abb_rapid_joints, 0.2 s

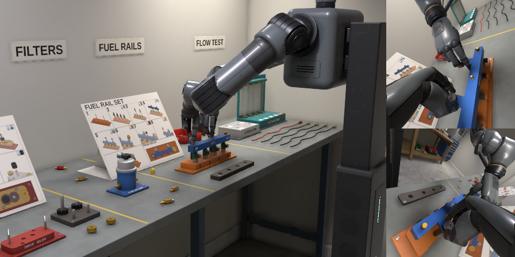R joints 60 44 -73 87 107 -59 -69, 527 -52 120, 1 -2 -100, -34 94 -2, 18, tips 16 30 123, 25 65 124, 6 64 125, -13 40 59. L joints 28 48 -55 111 38 -51 19, 526 78 121, 0 1 -100, -72 70 1, 18, tips 18 -29 124, 25 -63 125, 6 -63 124, -13 -40 60. Torso joints 828. Base. Camera -552 1516 544, 59 -78 -21, -80 -60 0
T_ROB_R: MoveAbsJ [59.7,43.7,-72.7,86.5,107.2,-59.2,-69.0], vmax, fine, tool0;
T_ROB_R: g_MoveTo 18.2;
T_ROB_R: Set_thumb [16.5,29.8,123.2];
T_ROB_R: Set_index [25.2,65.0,124.2];
T_ROB_R: Set_middle [5.6,63.9,124.5];
T_ROB_R: Set_ring [-13.3,40.2,58.8];
T_ROB_L: MoveAbsJ [27.9,47.9,-54.7,111.2,37.8,-50.9,19.2], vmax, fine, tool0;
T_ROB_L: g_MoveTo 17.6;
T_ROB_L: Set_thumb [17.6,-28.7,123.6];
T_ROB_L: Set_index [24.9,-62.9,125.2];
T_ROB_L: Set_middle [5.6,-62.7,124.4];
T_ROB_L: Set_ring [-13.3,-40.4,60.3];
Set_torso [827.6];
Set_base [0.0,0.0,0.0];

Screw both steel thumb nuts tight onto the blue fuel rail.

T_ROB_R: MoveAbsJ [58.9,51.1,-77.7,98.2,96.4,-41.7,-41.1], vmax, fine, tool0;
T_ROB_R: g_MoveTo 3.7;
T_ROB_R: Set_thumb [17.7,37.6,121.4];
T_ROB_R: Set_index [25.3,60.0,123.2];
T_ROB_R: Set_middle [5.6,59.1,122.3];
T_ROB_R: Set_ring [-13.2,40.7,57.7];
T_ROB_L: MoveAbsJ [36.8,52.3,-58.6,107.4,65.1,-45.6,-11.3], vmax, fine, tool0;
T_ROB_L: g_MoveTo 2.9;
T_ROB_L: Set_thumb [17.0,-38.3,120.9];
T_ROB_L: Set_index [23.9,-54.9,123.2];
T_ROB_L: Set_middle [5.6,-58.2,122.6];
T_ROB_L: Set_ring [-13.2,-40.8,58.6];
Set_base [-0.1,0.0,0.0];
